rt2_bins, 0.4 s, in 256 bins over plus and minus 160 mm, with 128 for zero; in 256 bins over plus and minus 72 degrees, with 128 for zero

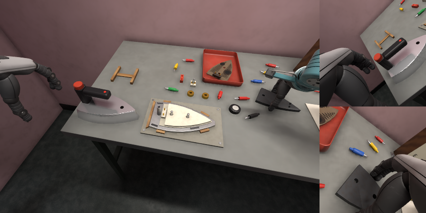R 523 -441 815, 0 0 -100, 75 -67 0, 80, tips 15 -1 124, 24 94 125, 6 94 125. L 480 244 938, 0 0 -100, -96 29 0, 84, tips 15 3 124, 24 -96 125, 7 -97 125. Base. Camera 214 -8 1202, 63 -7 -77, -10 -99 0

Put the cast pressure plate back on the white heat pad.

0 128 128 126 128 128 128 60 128 133 128 128 123 128 128 123 128 128 128 128 128 128 128 32 128 128 128 128 128 128 128 128 128 128 128 128
